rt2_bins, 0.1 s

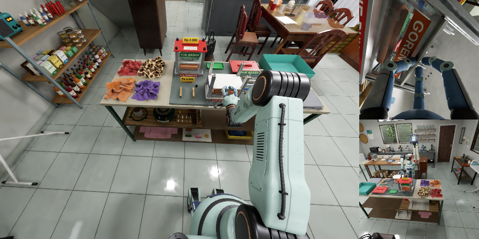R 673 -78 946, 100 -1 3, -3 1 100, 16, tips 0 -16 147, 14 8 147, -13 8 147. Base. Camera 43 213 1507, 55 3 -84, 5 -100 0

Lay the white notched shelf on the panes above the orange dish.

0 124 128 126 128 128 128 228 128 128 128 128 128 128 128 128 128 128 128 128
